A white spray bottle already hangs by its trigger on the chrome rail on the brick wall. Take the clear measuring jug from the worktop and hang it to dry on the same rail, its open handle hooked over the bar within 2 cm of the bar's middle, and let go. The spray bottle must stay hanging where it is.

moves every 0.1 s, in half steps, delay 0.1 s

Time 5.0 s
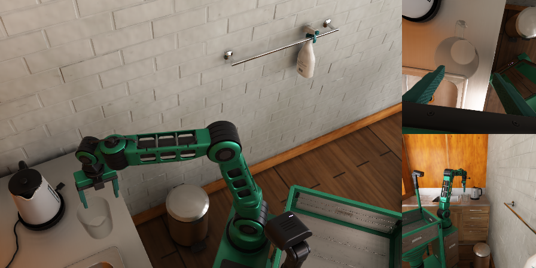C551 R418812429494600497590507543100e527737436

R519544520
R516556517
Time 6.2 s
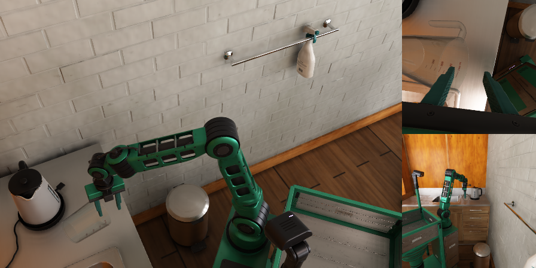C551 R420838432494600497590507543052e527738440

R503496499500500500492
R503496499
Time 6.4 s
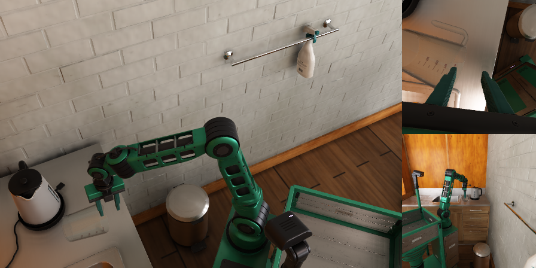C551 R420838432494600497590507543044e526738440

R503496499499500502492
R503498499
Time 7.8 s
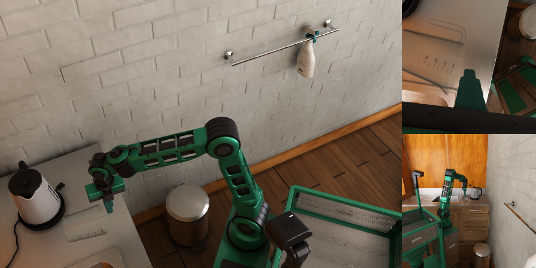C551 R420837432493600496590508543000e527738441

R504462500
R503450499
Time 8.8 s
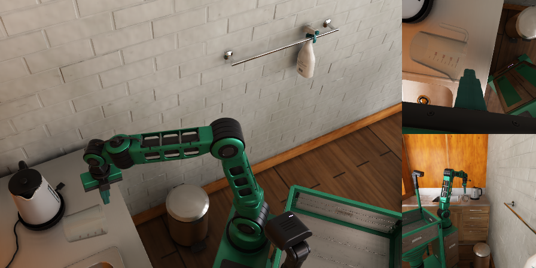C551 R420820432493600496590508543000e530737439

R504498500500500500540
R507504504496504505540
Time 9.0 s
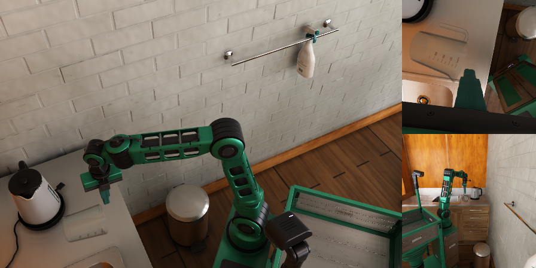C551 R420820432493600496590508543000e530737439

R511510505490508511540
R512514508483514516540
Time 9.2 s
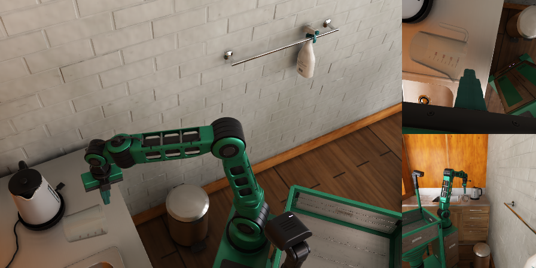C551 R421821433491599495590510542000e531736439

R511516505479518521540
R511516505474520525523
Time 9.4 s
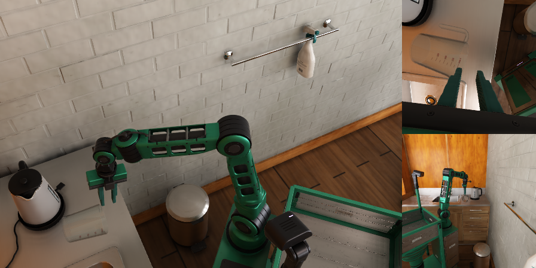C551 R422823433485598490592517536040e536735441

R509514504473522527500
R507510504473522527500
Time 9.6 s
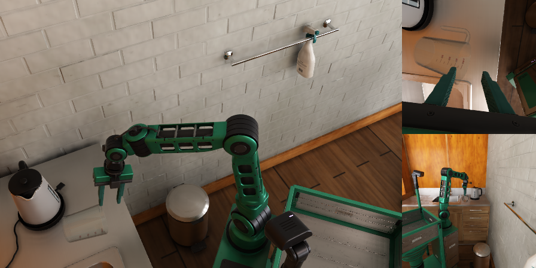C551 R422825434475595483592529527054e541734440

R505510504475522528500
R503510504478520527500
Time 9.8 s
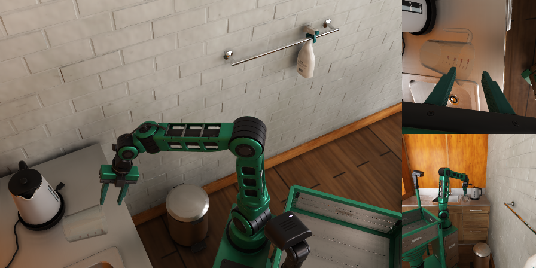C551 R423826434465591477590540517054e546733437

R502512505480520528500
R500512504480520528500
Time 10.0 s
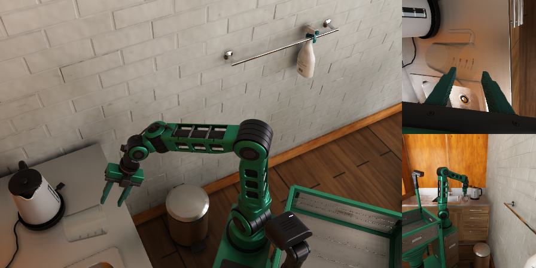C551 R422828435454585473587549507054e550733434

R499512506479520530500
R498514508481522531500
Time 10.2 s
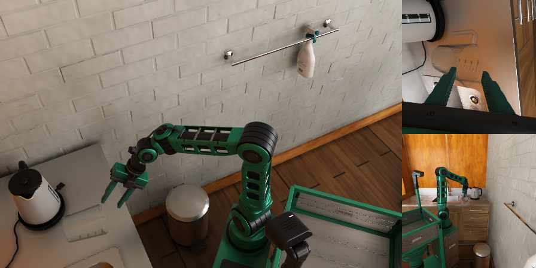C551 R422829435444578471582558497054e553733431

R498514508483520530500
R498516508484518528500
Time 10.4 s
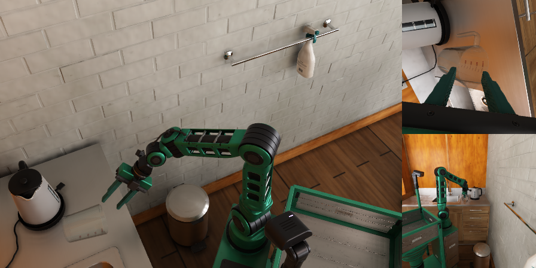C551 R422831436431567471572567485054e555733429

R498518508486516524500
R500516504491514518500
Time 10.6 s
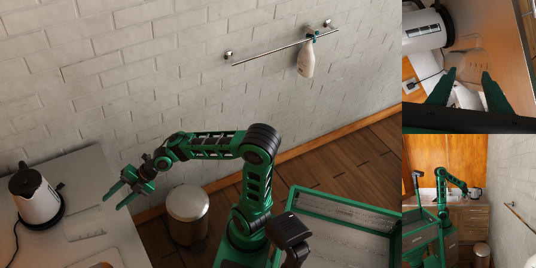C551 R421833437426561472567571479054e555733430

R500510504495510511500
R501504503497504505500
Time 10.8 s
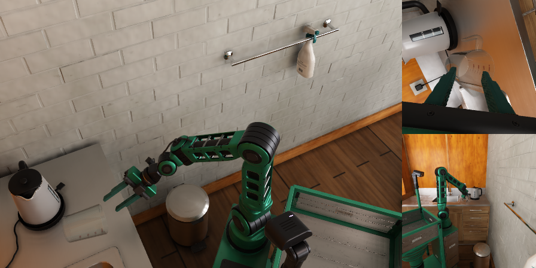C551 R421835437421556474561574474054e554733431

hold
hold
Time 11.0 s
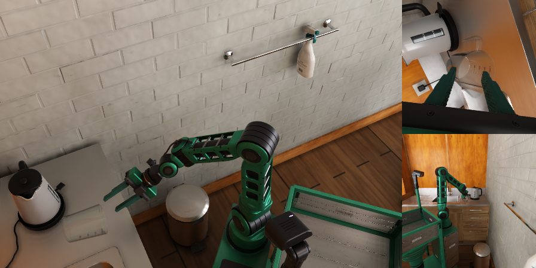C551 R421835438420554474560575472054e554733432

hold
R487500496498500508500
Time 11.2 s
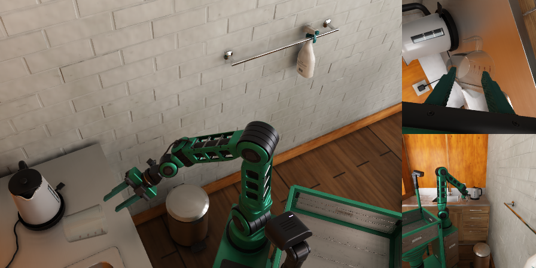C551 R421835438420554474560575472054e554733432

R470500490495500515500
R456502485491498522500
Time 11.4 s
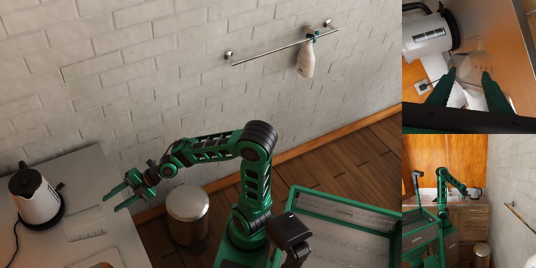C551 R418836437418551474557577472054e553733433

R455498482489498528500
R456498485487500531500
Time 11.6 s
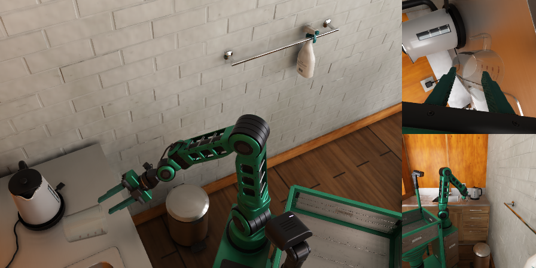C551 R414836435415543471551580470054e548733439

R459496484487500531492
R461496485487500531500
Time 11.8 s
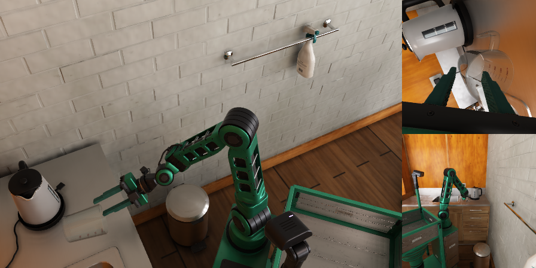C551 R409836434410533470542584466054e541735448

R462496486486500529500
R471496490489500522500
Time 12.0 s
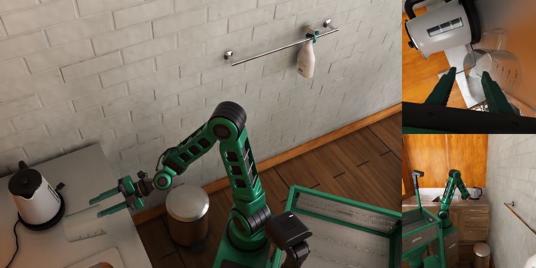C551 R404836432408522468533586462049e532739459

R479496492494498513493
R491494496496498507500
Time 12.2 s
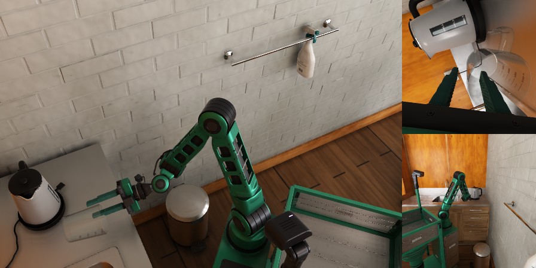C551 R401836432406514468527587459039e525744468

hold
hold
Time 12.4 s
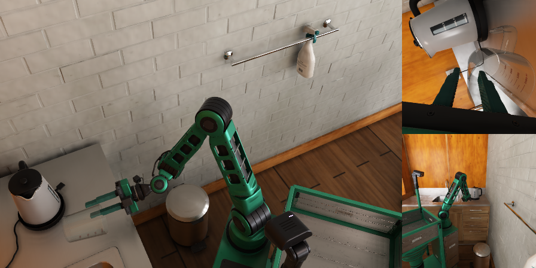C551 R400836431406513467526587458039e522746471

R503498499500500500492
hold
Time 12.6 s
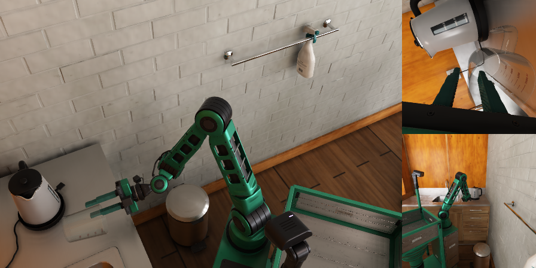C551 R400836431406512467526587458031e522746471

R503496499500500500492
hold
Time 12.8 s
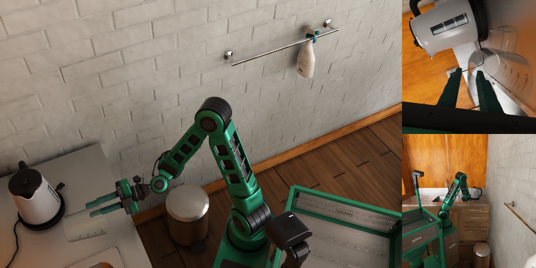C551 R400836431406513467526587458023e522746471

R503496499500500500492
hold
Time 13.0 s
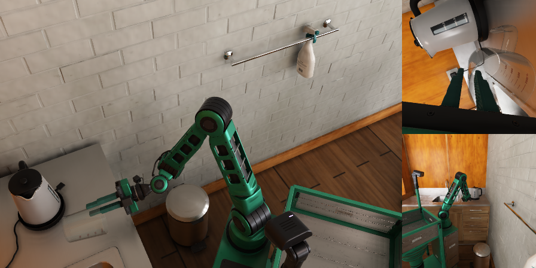C551 R400836431406513467526587458015e522746471

R503498499500500500494
hold
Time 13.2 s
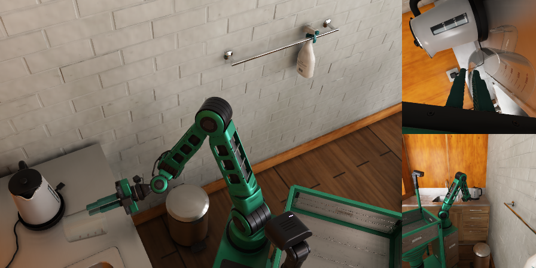C551 R400836431406513467526587458007e522746471

R502498501500500500497
hold
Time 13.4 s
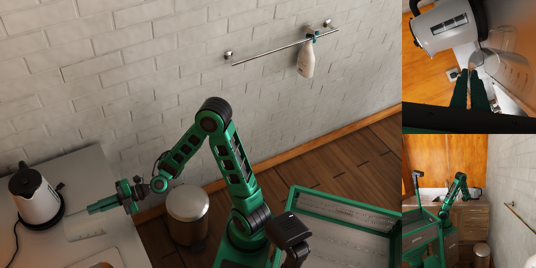C551 R400836431406513467526587458006e522746471

R503496499
R503488499
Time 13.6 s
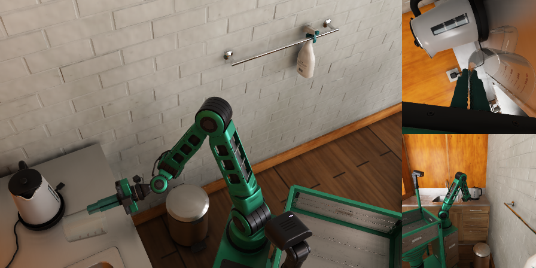C551 R400835431406513467526587458006e522746471

R505474498
R506456501501500498500
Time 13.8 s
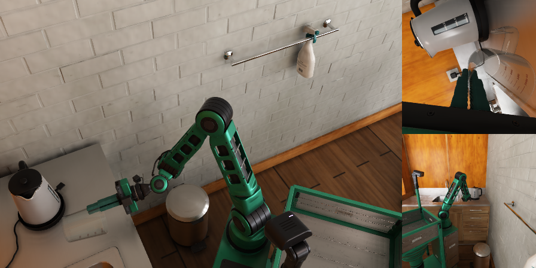C551 R400834431406513467527587458005e524744469

R506444501503500495500
R511438501505500485500
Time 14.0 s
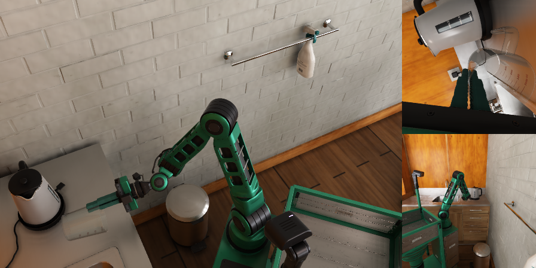C551 R401829431407515467528587459005e530740461

R514438503509500478500
R515448505508502479500
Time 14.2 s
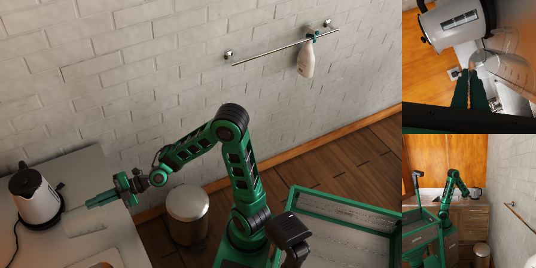C551 R402824431408521467534586461005e534738455

R510464507503504488500
R507478504
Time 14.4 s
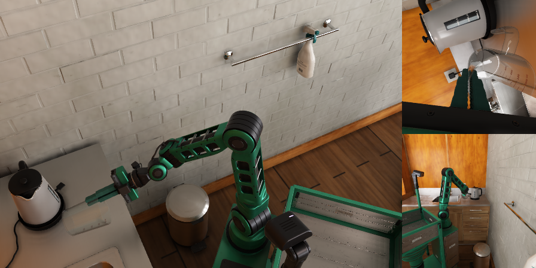C551 R403820432410529468540584463005e543734444

R504490500
hold
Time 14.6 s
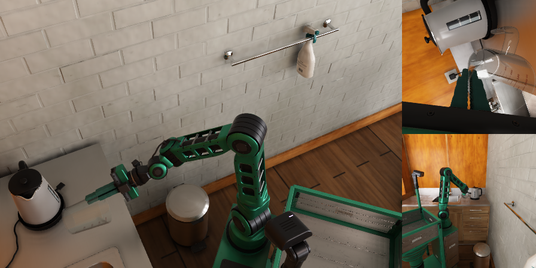C551 R403818432410529469540584463005e546734440

hold
R513490506504494495500
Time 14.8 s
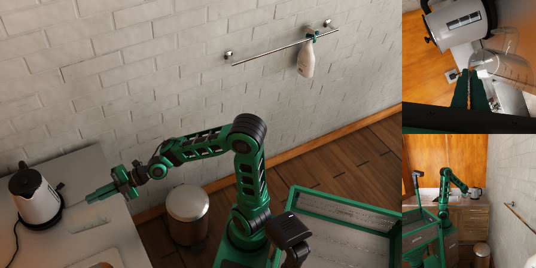C551 R403818432410529469540584463005e546734441

R524484514512490490500
R539472526519486485500
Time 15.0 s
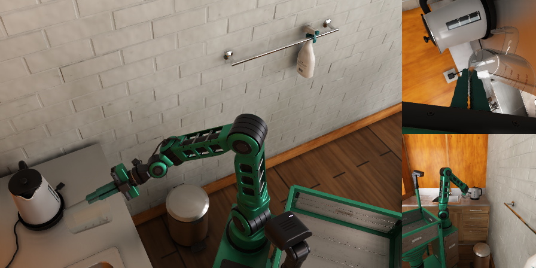C551 R404818433411532468543583466005e547734440

R549468533523486480500
R559464542525484477500
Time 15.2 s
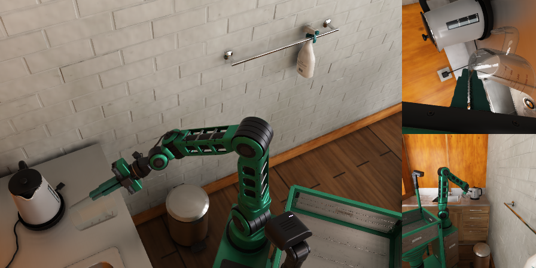C551 R408815436415540466550583474005e550733436

R566464548526484475500
R575462557528484476500
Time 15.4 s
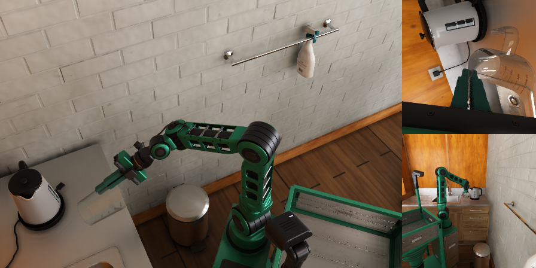C551 R416811441423553465560579487005e556733430

R581462562528486476500
R587462567527488473500
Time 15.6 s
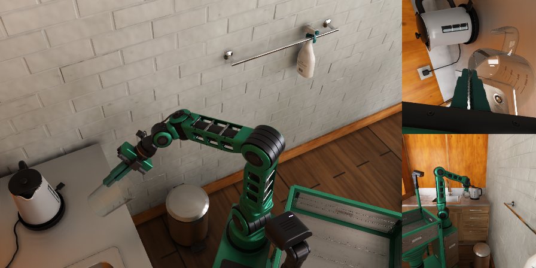C551 R422808446428561467566575495005e557733428

R592464572527490473500
R596464576526490475500
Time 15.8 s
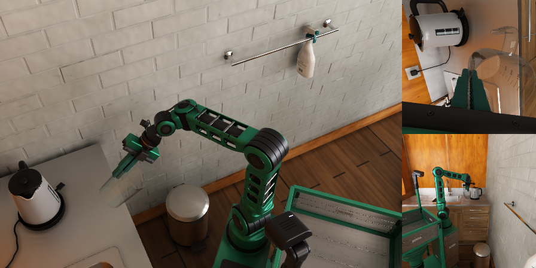C551 R431805453436571470573568505005e559733425

R596468576524492478500
R598468577522496477500
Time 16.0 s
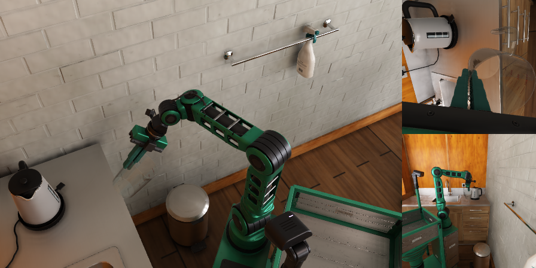C551 R440802460443578475578561513005e561733423

R601468576522498477500
R599472575520498478500
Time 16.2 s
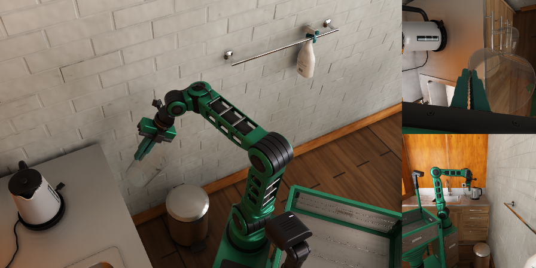C551 R450799468449584481582554518005e562733422

R602472574520498481500
R600476573519500485500
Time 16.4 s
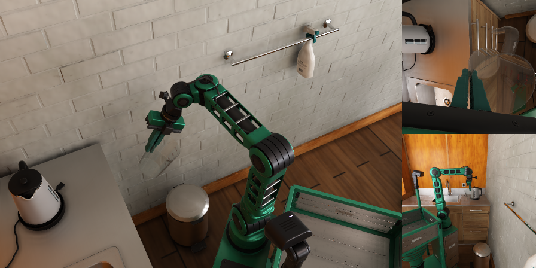C551 R463795477457590488586545523005e563733420

R601476572519502485500e488500505
R603476573517502484500
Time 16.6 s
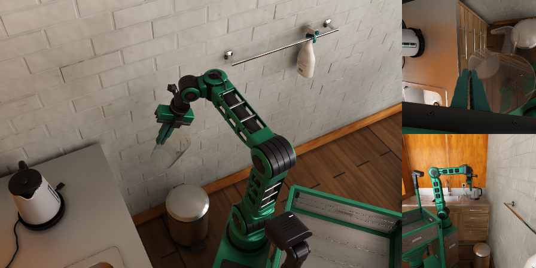C551 R473793485461592494589539525005e564733418

R603476571517504484500
R607478572515504487500
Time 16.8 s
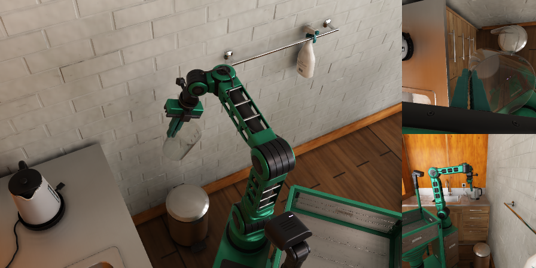C551 R484791492467594500591532526005e564734417

R603478568517504488500
R606478570517504488500
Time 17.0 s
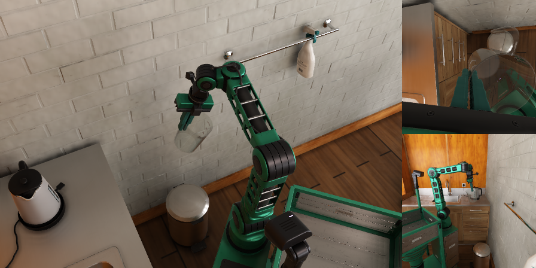C551 R491790497469595504592529527005e564734416

R606478565517504488500
R608480566516506490500
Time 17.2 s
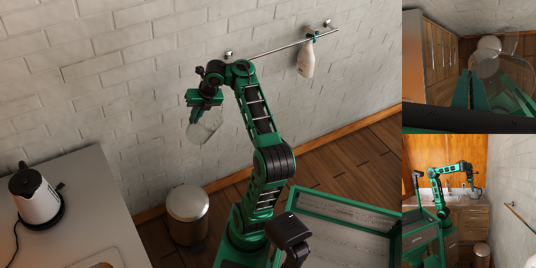C551 R502788504473596510593523527005e564734414

R607480564515506492500e465502490
R609482564515506492500
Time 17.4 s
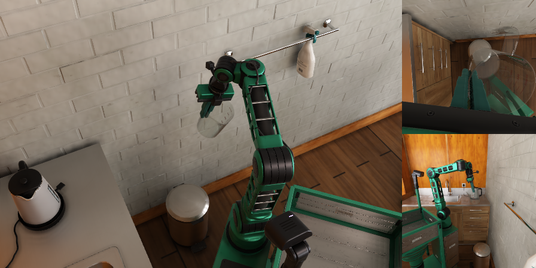C551 R512786510476596516595519526005e563734412

R607482564515506492500
R608482562514506494500
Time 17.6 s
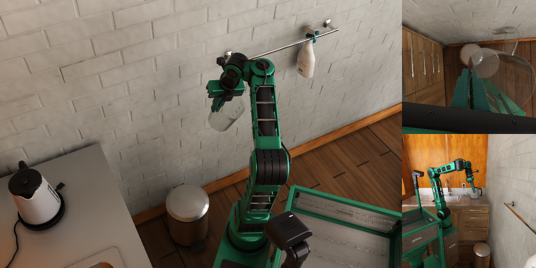C551 R523785517479595521595515526005e560734411

R610482563516506495500
R611484561516506495500
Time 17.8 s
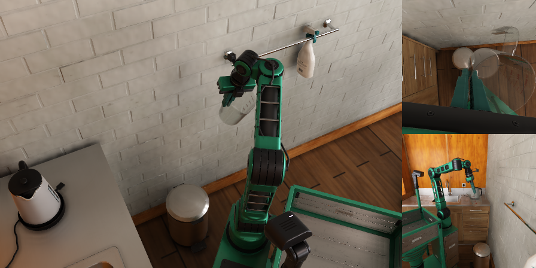C551 R534784523481595526596512525005e558734411

R611484559516504495500
R613486560517504497500
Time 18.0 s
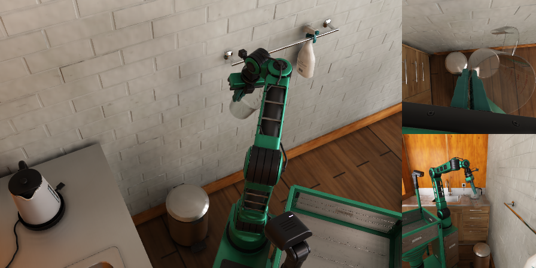C551 R545782528484594531597509523005e556734412

R612486562517504497500e477496529
R611486559517504497500
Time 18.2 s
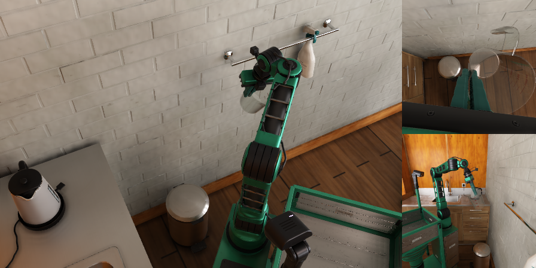C551 R556782534484592537597507523005e555734415

R611488559517504497500
R612488557518502500500
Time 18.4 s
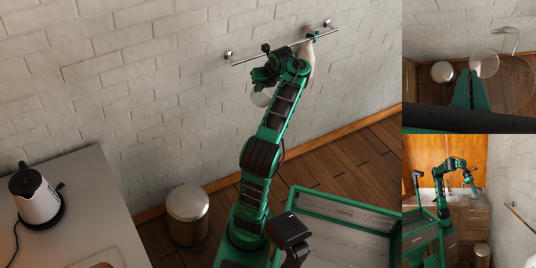C551 R567781540486590542597505522005e554733419

R610488558518502500500
R611488559518500500500
